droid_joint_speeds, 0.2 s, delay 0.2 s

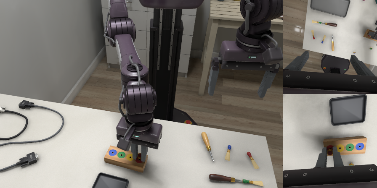R joints 40 -9 -11 52 2 -93 26, 630 -84 49, 0 0 -100, -24 -97 0, 15. L joints 117 19 -125 76 -72 30 144, 578 149 254, 0 0 -100, 0 -100 0, 110. Torso joints 755. Camera 1053 -55 610, -78 -5 -62, -6 100 0

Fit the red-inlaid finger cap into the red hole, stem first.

[0.05, -0.01, 0.02, -0.13, 0.00, 0.08, 0.00, 1.00, 0.00, 0.00, 0.00, 0.00, 0.00, 0.00, 0.00, 0.00, 0.000]
